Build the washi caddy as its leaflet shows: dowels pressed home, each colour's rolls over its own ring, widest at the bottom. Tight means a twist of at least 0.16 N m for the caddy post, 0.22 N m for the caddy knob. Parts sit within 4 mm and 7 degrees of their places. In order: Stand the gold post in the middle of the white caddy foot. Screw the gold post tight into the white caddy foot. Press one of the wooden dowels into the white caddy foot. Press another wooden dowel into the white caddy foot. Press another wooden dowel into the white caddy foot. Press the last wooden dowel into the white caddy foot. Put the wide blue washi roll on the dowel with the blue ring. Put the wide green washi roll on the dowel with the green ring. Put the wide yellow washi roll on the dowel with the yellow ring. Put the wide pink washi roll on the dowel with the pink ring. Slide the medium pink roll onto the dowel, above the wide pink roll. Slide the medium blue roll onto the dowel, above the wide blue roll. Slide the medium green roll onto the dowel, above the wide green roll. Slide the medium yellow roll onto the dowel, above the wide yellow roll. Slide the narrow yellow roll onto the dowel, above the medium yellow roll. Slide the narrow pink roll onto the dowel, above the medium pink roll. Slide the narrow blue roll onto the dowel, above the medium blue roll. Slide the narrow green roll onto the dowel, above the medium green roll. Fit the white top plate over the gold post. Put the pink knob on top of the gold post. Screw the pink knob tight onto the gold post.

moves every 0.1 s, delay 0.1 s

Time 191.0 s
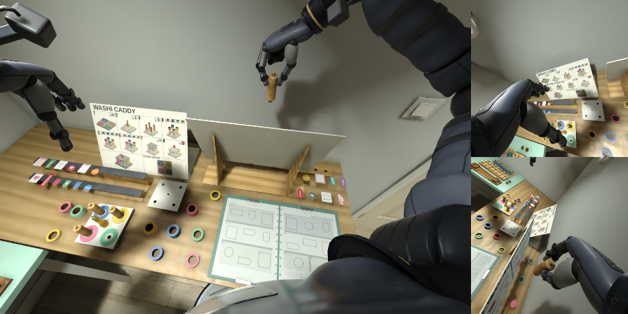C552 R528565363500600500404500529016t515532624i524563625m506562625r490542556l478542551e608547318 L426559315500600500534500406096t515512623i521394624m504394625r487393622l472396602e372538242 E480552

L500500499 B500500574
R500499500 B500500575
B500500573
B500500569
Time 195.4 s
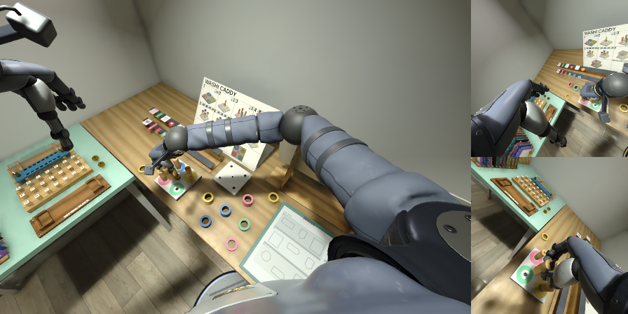C552 R441640343500600500413500550016t515531624i524563625m506562625r490543556l478542551e542577333 L426559315500600500534500406096t515512623i521394624m504394625r487393622l472396602e373538246 E480552

R500501500
R498511501
R497523501
R498532501
R499536500e494516492
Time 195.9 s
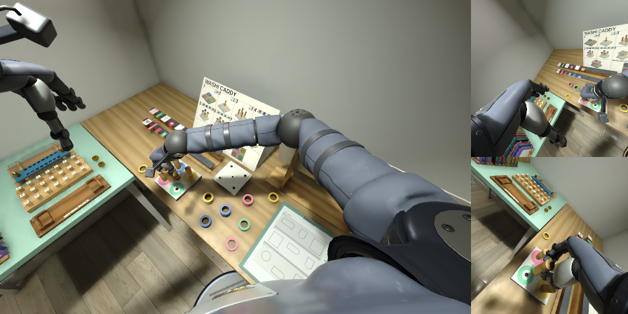C552 R440645343500600500413500550016t515531624i524563625m506562625r490543556l478542551e540580331 L426559315500600500534500406096t515512623i521394624m504394625r487393622l472396602e373538246 E480552

R500534500e494514493
R500527500
R500515499
R500504500
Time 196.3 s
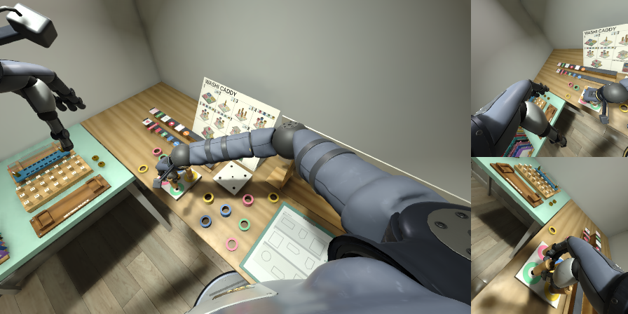C552 R440659343500600500413501550016t515531624i524563625m506562625r490543556l478542551e538587328 L426559315500600500534500406096t515512623i521394624m504394625r487393622l472396602e373538246 E480552

hold
hold
hold
R501502500
R501504500
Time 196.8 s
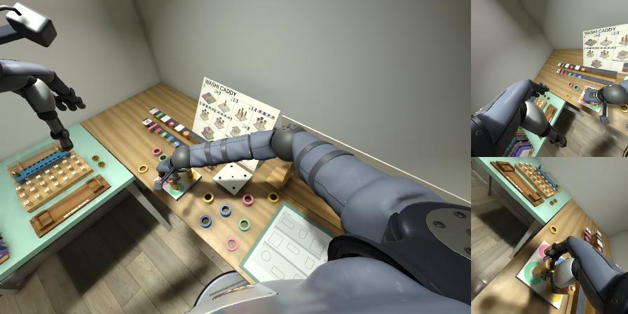C552 R440660344500600500413500550016t515531624i524563625m506562625r490543556l478542551e538587328 L426559315500600500534500406096t515512623i521394624m504394625r487393622l472396602e373538246 E480552

R501505500
R500504500
R500504500
R500504500
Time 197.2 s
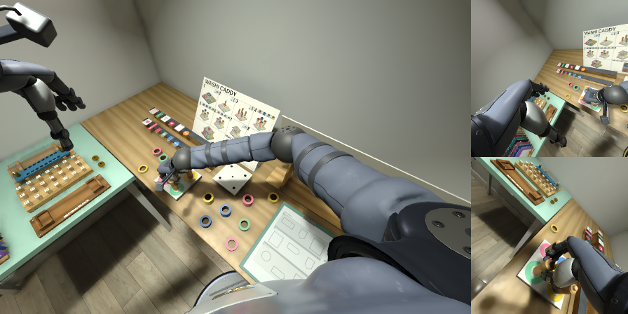C552 R440662344500600500413500550016t515531624i524563625m506562625r490543556l478542551e538588327 L426559315500600500534500406096t515512623i521394624m504394625r487393622l472396602e373538246 E480552

R500504500
R501503500
R500500500
hold
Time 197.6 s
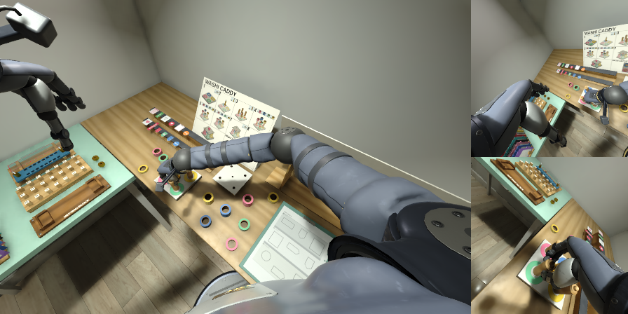C552 R440663344500600500413500550016t515531624i524563625m506562625r490543556l478542551e537589327 L426559315500600500534500406096t515512623i521394624m504394625r487393622l472396602e373538247 E480552

hold
hold
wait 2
R502503500
R503506500
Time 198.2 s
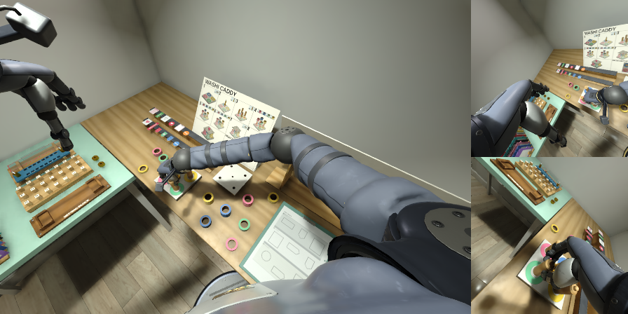C552 R440663344500600500413500550016t515531624i524563625m506562625r490543556l478542551e537589327 L426559315500600500534500406096t515512623i521394624m504394625r487393622l472396602e373538246 E480552

R503509500t504525490i497485494m500489495
R503511501500500500500
R503513500
R503514500
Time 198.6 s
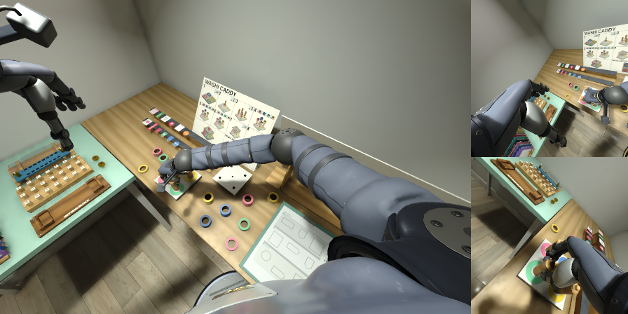C552 R440664344499600500413499549016t516531624i524563625m506562624r490543556l478542551e538590327 L426559315500600500534500406096t515512623i521394624m504394625r487393622l472396602e373538247 E480552

hold
Rt503526490m500491496
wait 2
R502505500
R501502500t502520494i498489497m500493498
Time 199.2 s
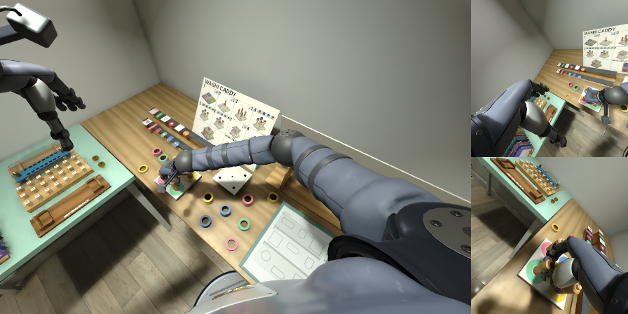C552 R440665344499600501413499549016t516531624i524563625m507562624r490543556l478542551e537590327 L426559315500600500534500406096t515512623i521394624m504394625r487393622l472396602e373538247 E480552

R501501500t500507498i499496499m500497499
Rt500499500i500501500m500501500
R501502500t500498500i500502500m500502500
Rt500497500i500503500m500503500
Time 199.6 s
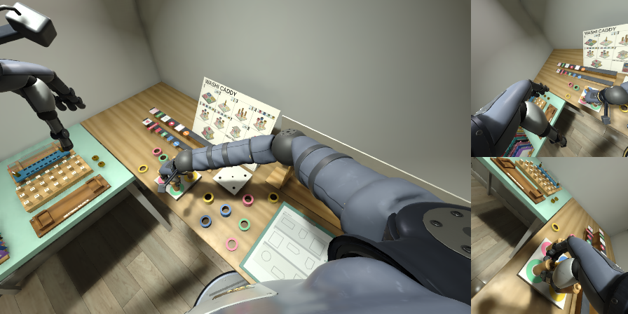C552 R440665344499600500413499550019t516529624i524564625m507563624r490543556l478542551e538590326 L426559315500600500534500406096t515512623i521394624m504394625r487393622l472396602e373538246 E480552

Rt500496500i500503500m500504500
Rt500494500i500506500m500507500r500498503l500498504
Rt499495500r500498506l500499503
Ri500503500r500499504l501498506
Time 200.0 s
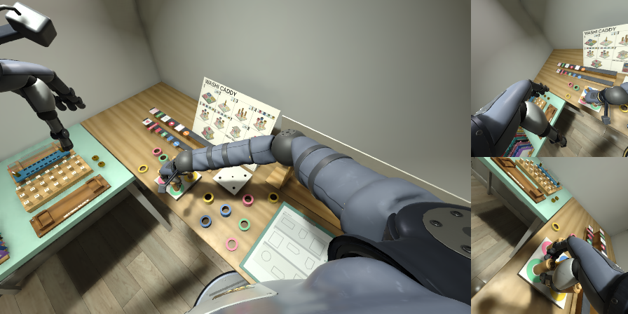C552 R441665344500600500413500550032t516524624i524570625m507570625r490541559l478540553e538590326 L426559315500600500534500406096t515512623i521394624m504394625r487393622l472396602e373538246 E480552

Rr500500502l501500503
Rr500500502l500500503
Rl500500502
Rr500500502
Rr500500502
Rr500500502l501500501
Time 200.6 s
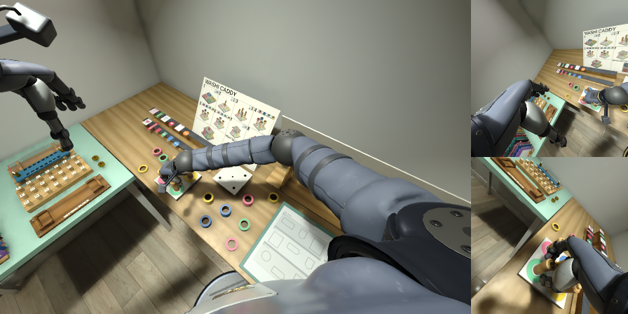C552 R441665344500600500413500550034t515522624i524571625m507571625r490541563l478540558e538590326 L426559315500600500534500406096t515512623i521394624m504394625r487393622l472396602e373538246 E480552

Rr500500502
Lr500502500
Rr500499501l500499501 Li501500500m501500500r500520501l501508504
Rr500499501 Li502500500r501552487l503537506
Lm502500500r502563458l507561486
Li502500500r502544447l506556457
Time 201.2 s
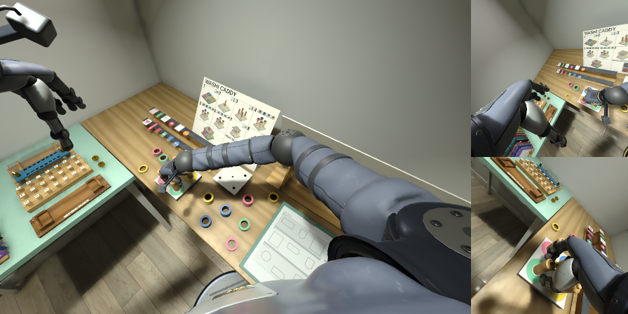C552 R441665344500600500413500550034t515522624i524571625m507571625r490540565l478539559e538590326 L426559315500600500534500406096t515512623i522395624m505394625r488416622l473407607e373538246 E480552

Lr502516459l505528452
Lr501502485l501504470
Lr500500498l500499493
R500497500i500501500 Lt500496501i500507501m500504500r500500497l500500498
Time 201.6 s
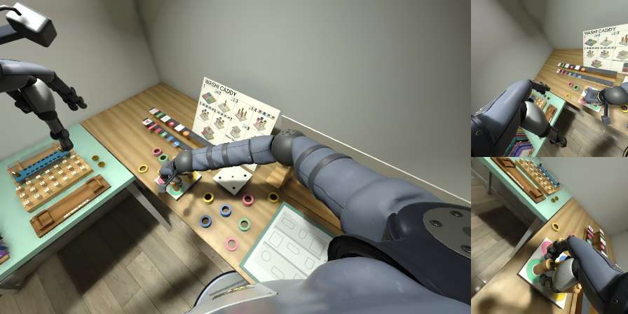C552 R441665344500600500413500550034t515522624i524571625m507571625r490540566l478539560e538590326 L426559315500600500534500406096t515512623i524395624m506394625r490460569l479461561e373538246 E480552

R500485500 Lt500488501i500515501m500512500
R500471500501500500500 Lt500489501i500514501m500512500l500500498
R499460501503501498500e503479510 Lt500487500i500511500m500512500
R500453501505503496500e499473511 L501502500t500488500i500511500m500512500
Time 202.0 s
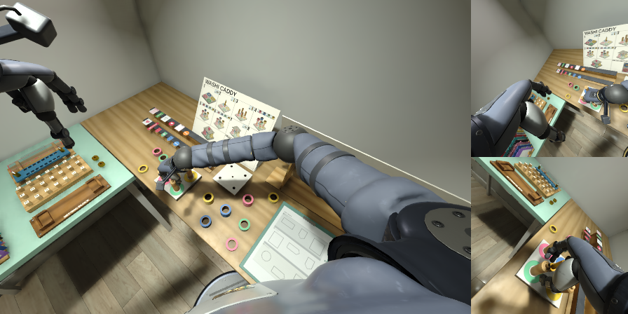C552 R441656344500600501413499550035t515522624i524572625m507571625r490540566l478539560e540585329 L426559315500600500534500406079t515501624i524409626m506405625r490460566l479461560e373538246 E480552

R505451503507504495500e501471511 L500511500500503500500t500487500m500512500
R512451506508504495500e506472511 L499524500500506500500t500493500i500504500m500505500
R522451508505504496500e518472511 L500539500500510500500t500495500i500502500m500505500
R532451508502503498500e530471511 L501550500500513500500t500494500i500504500r500500499l500500499
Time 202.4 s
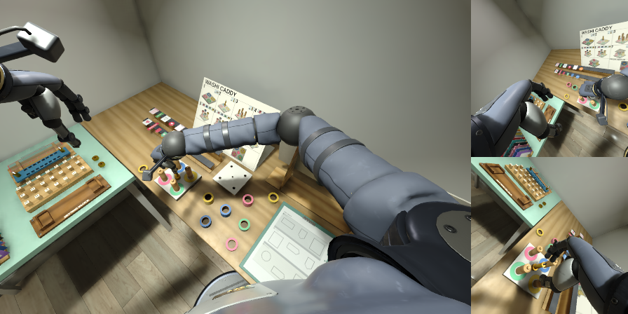C552 R443638346506599511416499554035t515522624i524572625m507571625r490540566l478539560e541576333 L426564316500600500530500405057t515489624i524418626m506416625r490460566l479461560e372541245 E480552

R539452509e539472509 L502556498500514500500t500499500i500501500r500499500l500499500
R542453509498501500500e543475505 L502559495500515500500t500492499i500505499m500504499r500500499l500500499
R543453509497501501500e545473502 L502559493501515500500t500502500i500499500m501500500r500500501l500500501
R543454509497500501500 L502558490501514500500
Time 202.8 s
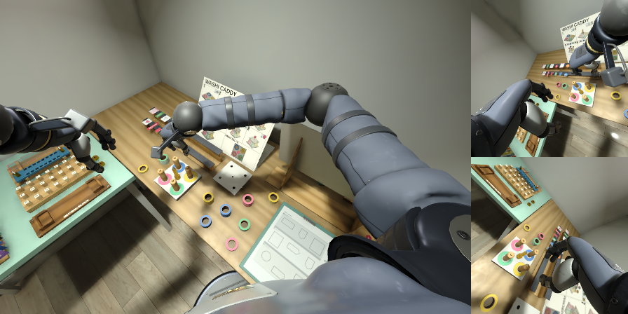C552 R461614350507599511418499557035t515522624i524572625m507571625r490540566l478539560e561561336 L427592314500600499507499400048t515484624i524422625m506420625r490460566l478461559e368556235 E480552

R544455508497500501500 L503558487500513499500m500499500
R545455509496500502500 L503557485500512499500
R545456509496500502500 L504557482500511500500r500500499l501500500e499516481
R545456509496500502500 L505555479501511500500e500513482
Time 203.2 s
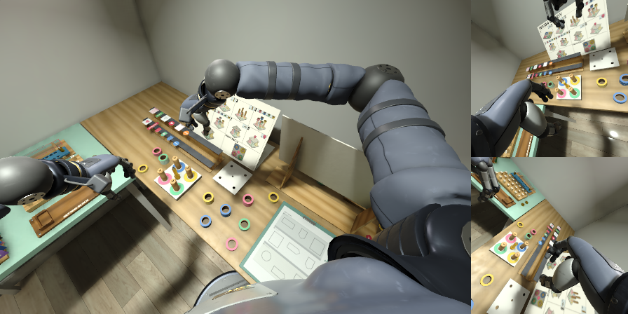C552 R478596353505600508418499557035t515522624i524572625m507571625r490540566l478539560e577554334 L428614310500600499489499401053t515487624i524420626m506419625r490460567l478461560e368562228 E480552

R543458508496500502500 L505553475501511500500
R538463507496500502500 L505552472500509500500
R526474505497500502500 L506548471500508500500
R516484504498500501500 L505543471500507500500
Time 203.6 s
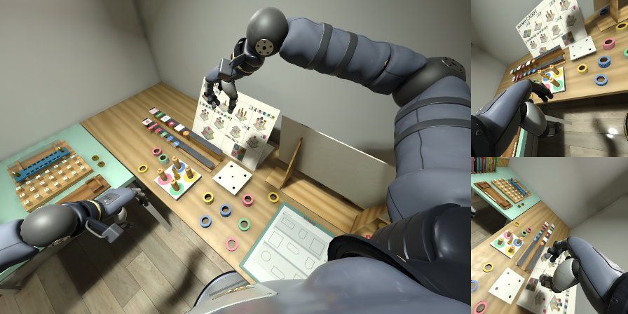C552 R497577357501600503418499557035t515522624i524572625m507571625r490540566l478539560e595547327 L430640298500600500472500404053t515487624i524420626m506420625r490460566l479461560e368570219 E480552

R510490503498500500500 L504532477500505500500
R508491502 L503521484
R505495502 L502510492500501500500
R503498501
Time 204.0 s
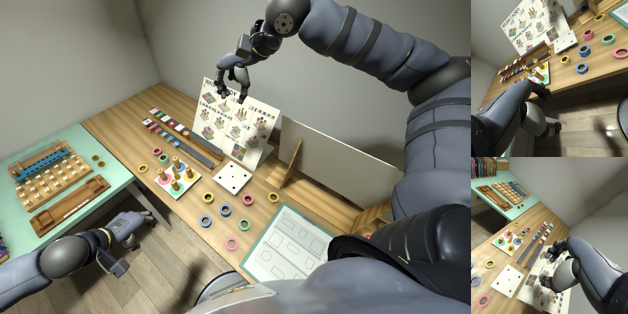C552 R502573358500600501418500557035t515522624i524572625m507571625r490540566l478539560e597547325 L432653288500600500466500406053t515487624i524420626m506420625r490460566l479461560e369574215 E480552

R501500500
hold
hold
hold
hold
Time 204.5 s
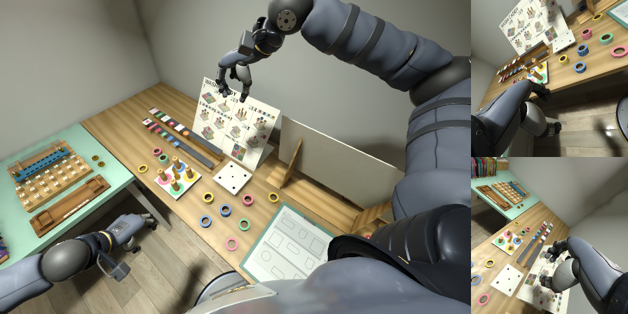C552 R502572358500600500418500557035t515522624i524572625m507571625r490540566l478539560e597547325 L432653288500600500466500406053t515487624i524420626m506420625r490460566l479461560e369574215 E480552

R499500500
hold
hold
hold
B500500497
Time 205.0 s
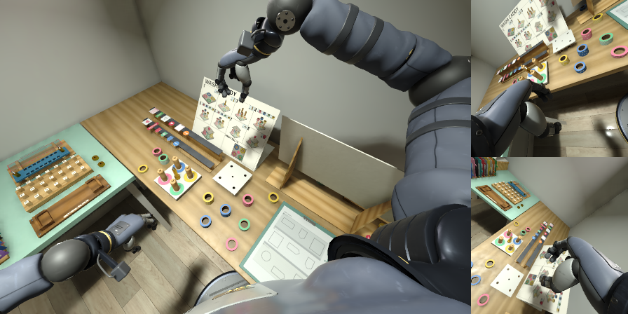C552 R502573358500600500418500557035t515522624i524572625m507571625r490540566l478539560e597547325 L432653288500600500466500406053t515487624i524420626m506420625r490460566l479461560e369574215 E480552

B500500488
B500500476
R502500500 B500500463
R503500500 B500500452
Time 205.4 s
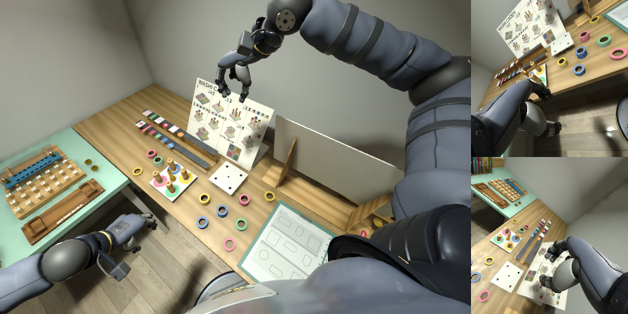C552 R502572358500600501418500557035t515522624i524572625m507571625r490540566l478539560e596547327 L432653289500600500466500406053t515487624i524420626m506420625r490460566l479461560e369574213 E480552

R503500500 B500500442
R502500500 B500500435
L501500500 B500500429
B500500425
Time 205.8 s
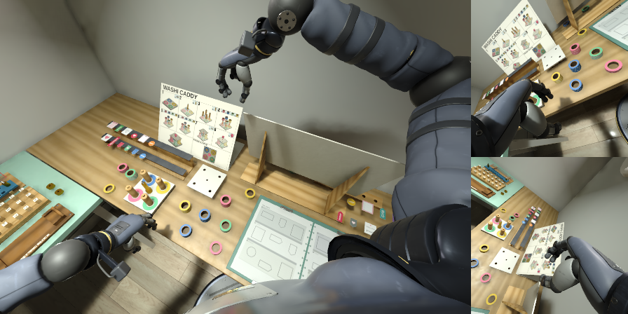C552 R502573358500600500418500557035t515522624i524572625m507571625r490540566l478539560e597547325 L432653288500600500466500406053t515487624i524420626m506420625r490460566l479461560e369574215 E480552

R501500500 B500500424
B500500425
B500500428
B500500433
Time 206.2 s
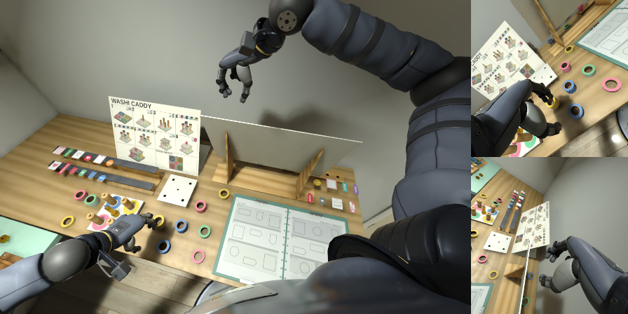C552 R503573358500600500418500557035t515522624i524572625m507571625r490540566l478539560e594547327 L432653288500600500466500406053t515487624i524420626m506420625r490460566l479461560e369574211 E480552

B500500441
B500500450
B500500460
R498500499 B500500472
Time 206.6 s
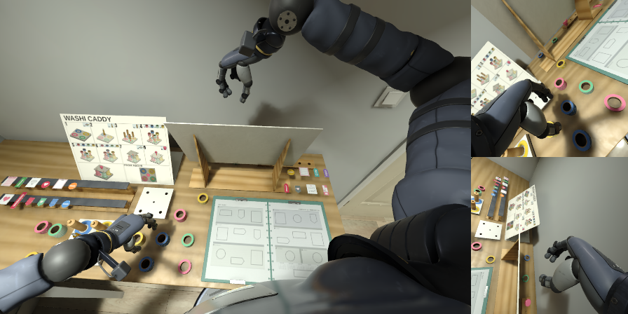C552 R502573358500600500418500557035t515522624i524572625m507571625r490540566l478539560e595547326 L432653288500600500466500406053t515487624i524420626m506420625r490460566l479461560e369574213 E480552

B500500485
R497499500 L498500499
R498499500
hold
